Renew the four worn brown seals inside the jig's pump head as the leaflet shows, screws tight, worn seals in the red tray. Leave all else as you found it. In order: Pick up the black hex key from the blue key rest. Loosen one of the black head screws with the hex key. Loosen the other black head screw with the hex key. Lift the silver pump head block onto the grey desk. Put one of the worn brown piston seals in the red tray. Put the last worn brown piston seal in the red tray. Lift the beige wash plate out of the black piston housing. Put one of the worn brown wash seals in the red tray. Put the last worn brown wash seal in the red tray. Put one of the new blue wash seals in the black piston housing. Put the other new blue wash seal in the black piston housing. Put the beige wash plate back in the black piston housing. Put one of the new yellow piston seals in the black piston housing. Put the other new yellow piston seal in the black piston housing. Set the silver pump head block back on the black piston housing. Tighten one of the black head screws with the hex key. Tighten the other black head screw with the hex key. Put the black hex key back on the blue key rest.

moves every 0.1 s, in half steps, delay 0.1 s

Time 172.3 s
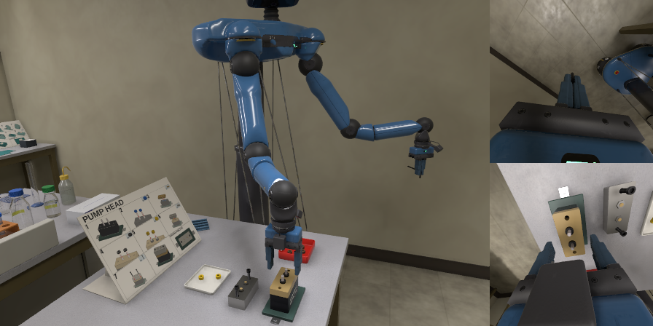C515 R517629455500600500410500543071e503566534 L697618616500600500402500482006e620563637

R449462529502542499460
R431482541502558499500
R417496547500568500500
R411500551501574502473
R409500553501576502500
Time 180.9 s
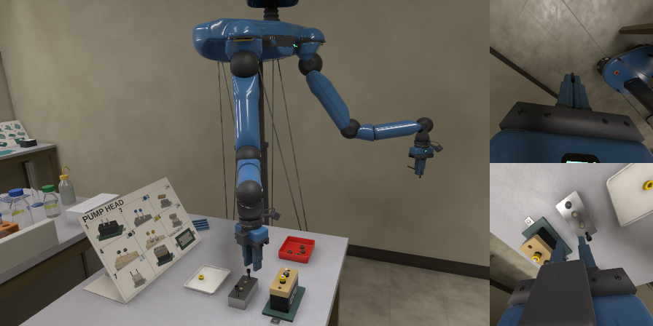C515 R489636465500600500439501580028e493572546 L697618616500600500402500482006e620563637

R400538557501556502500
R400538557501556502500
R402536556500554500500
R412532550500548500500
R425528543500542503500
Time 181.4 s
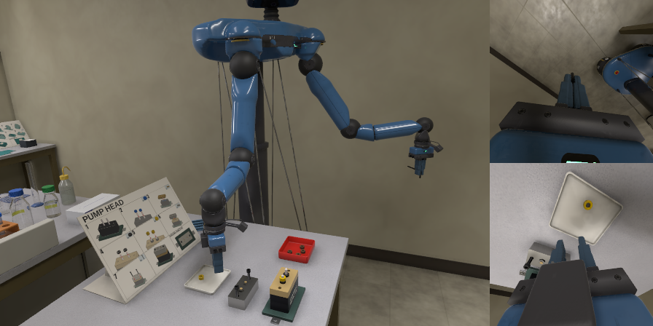C515 R462646480501600500488500599028e487574555 L697618616500600500402500482006e620563637

R448520530500530503500
R468512517501516502500
R485504507500508500500
R496500501500502500500
hold
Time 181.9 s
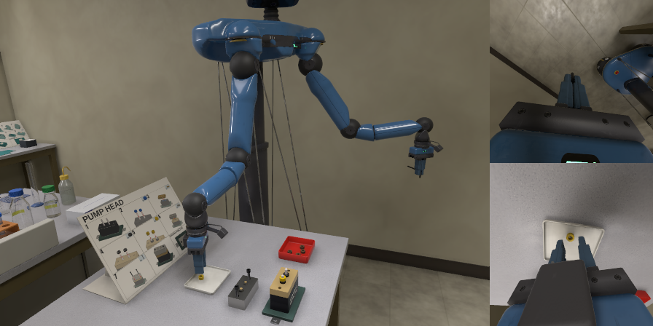C515 R452650485500600500509500600028e485574556 L697618616500600500402500482006e620563637

hold
R500508497
R499520496
R499528498
R500532500
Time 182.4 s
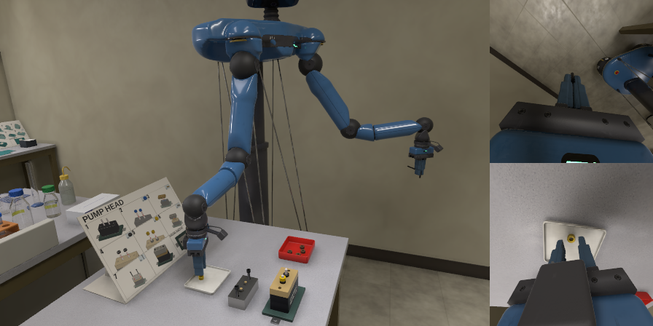C515 R451653485500600500508500600028e485574554 L697618616500600500402500482006e620563637

R500526500
R500514500
hold
R500500500
R500500500500500500484
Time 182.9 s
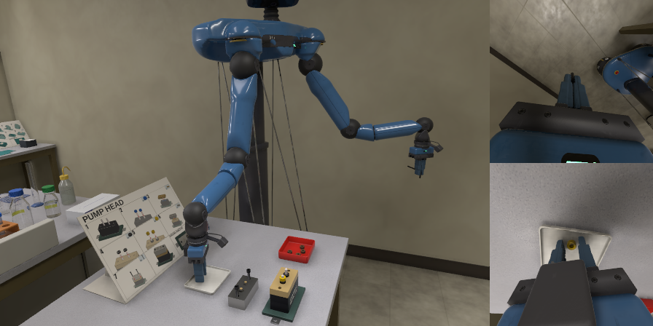C515 R451658485500600500508500600028e484573553 L697618616500600500402500482006e620563637

hold
hold
hold
hold
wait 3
R500488500
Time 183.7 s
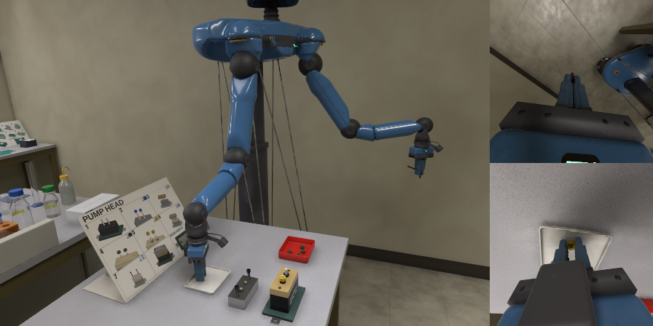C515 R451658485500600500508500600017e484573553 L697618616500600500402500482006e620563637

R500472500
R500454500
R504438499500498500500
R510432497500494500500
R515432493500490500500
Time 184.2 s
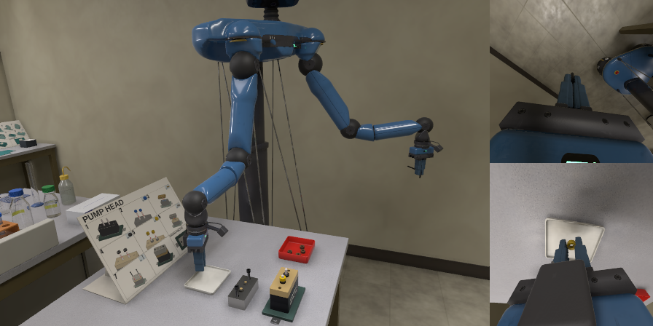C515 R453644485500600500506500600017e486574556 L697618616500600500402500482006e620563637

R524436489500486500500
R533442487502482499500
R542450482502476499500
R551458478500472500500
R562468475500466500500
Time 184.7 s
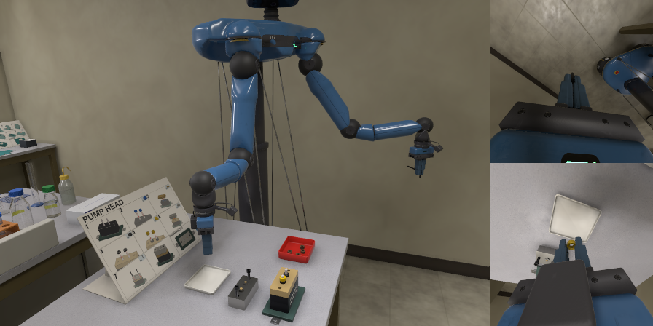C515 R463629480500600500486500599017e489575556 L697618616500600500402500482006e620563637

R572476469500458500500
R587486463500450500500
R601492457500442500500
R608498457500440497500
R610500455500440497500
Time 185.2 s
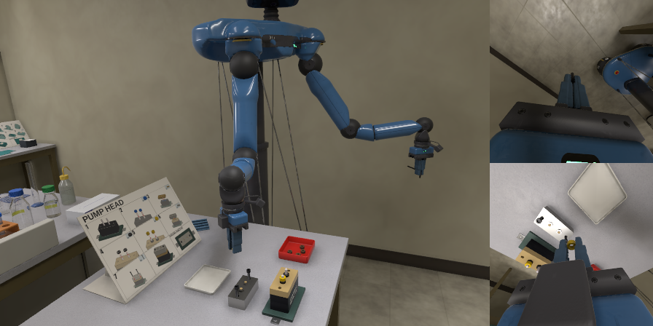C515 R488625470499600500441500581017e494573550 L697618616500600500402500482006e620563637

R611500454499438498500
R608502454499440498500
R596508461500452500500
R578512467500466500500
R554514478499480498500
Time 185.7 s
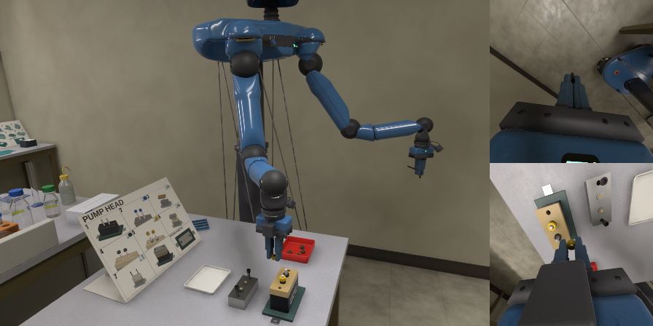C515 R516627460499600500410499543017e502569538 L697618616500600500402500482006e620563637

R530514487499492498500
R512508496
hold
hold
hold
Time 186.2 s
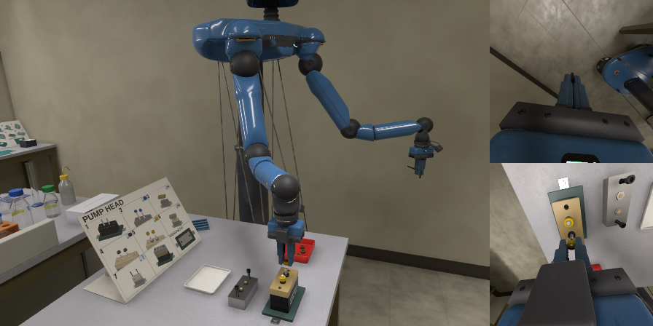C515 R520629458500600500408500540017e504568536 L697618616500600500402500482006e620563637

R499510498
R497518500
R498520501
R498518501
R500518500
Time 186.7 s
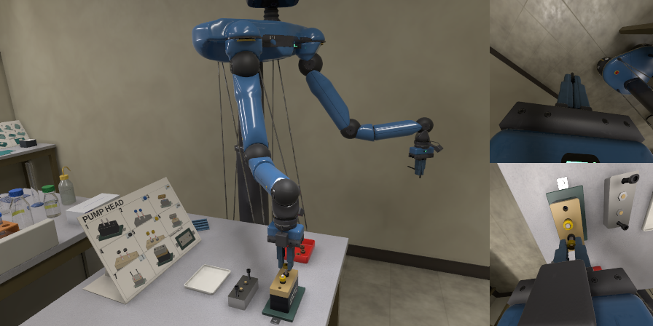C515 R519634458500600500408500540017e504567536 L697618616500600500402500482006e620563637

R500518500
R500516500
R500512500500500500511
R500506500
hold
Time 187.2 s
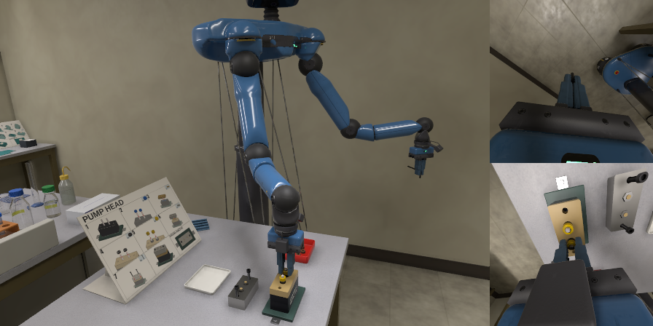C515 R519637458500600500408500540021e504567535 L697618616500600500402500482006e620563637

hold
hold
hold
R498488501
R498474501
R496456501
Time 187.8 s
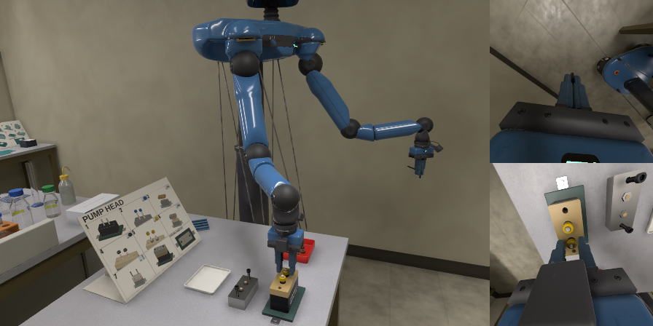C515 R519635458500600500408500540028e504567536 L697618616500600500402500482006e620563637

R488444501500500500540
R471446505500500500540
R452456507502500499540
R427476511502500499540
R409498513500500500540
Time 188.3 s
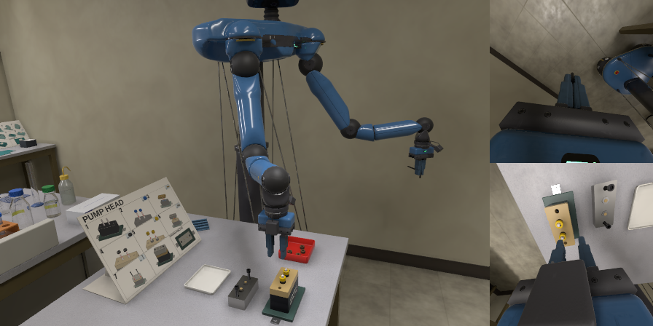C515 R509622459500600500409500540042e500569539 L697618616500600500402500482006e620563637

R404526514500500500529
R413548512
R436564509
R459568506
R480552503
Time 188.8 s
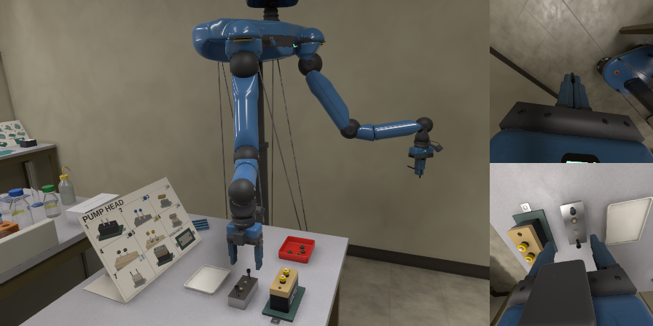C515 R489636462501600500409501540071e493570541 L697618616500600500402500482006e620563637

R490530500
R494514499
hold
hold
hold
R502512499
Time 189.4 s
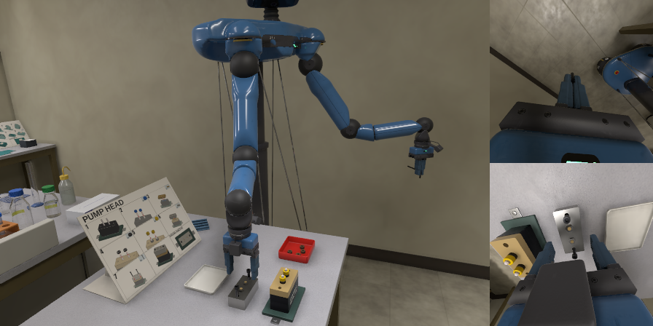C515 R487640462500600500408500540071e493570541 L697618616500600500402500482006e620563637

R502526499
R502536499500498500500
R500544500
R500548500
R500544500
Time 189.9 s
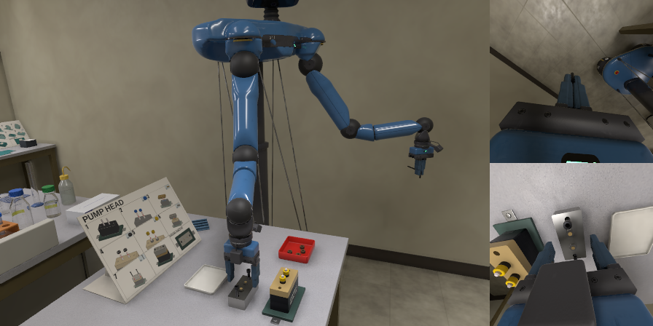C515 R487649462500600500408500539071e493569538 L697618616500600500402500482006e620563637

R500530500
R500518500
hold
hold
R498500501500500500469
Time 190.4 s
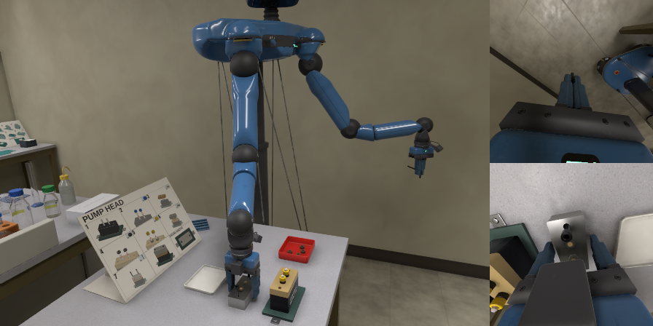C515 R487655461500600500408500540071e492568536 L697618616500600500402500482006e620563637

hold
hold
hold
hold
hold
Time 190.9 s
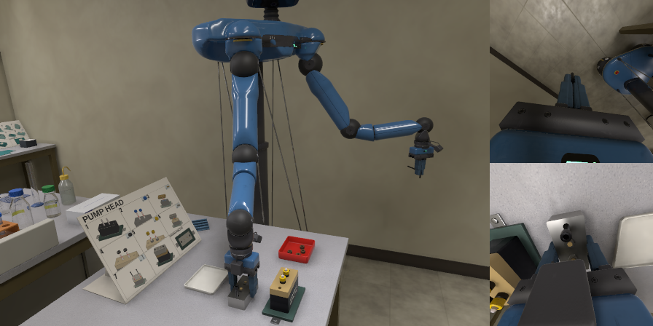C515 R487656462500600500408500540054e492568536 L697618616500600500402500482006e620563637

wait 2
R500486500
R500468500
R500444497
R502422499
R503414500
R506416501
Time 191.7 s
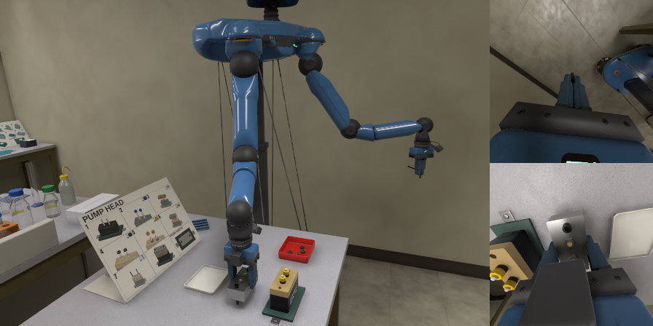C515 R487643461500600500408500540054e493570540 L697618616500600500402500482006e620563637

R510420497
R515420493
R524424492
R533430490
R544446488
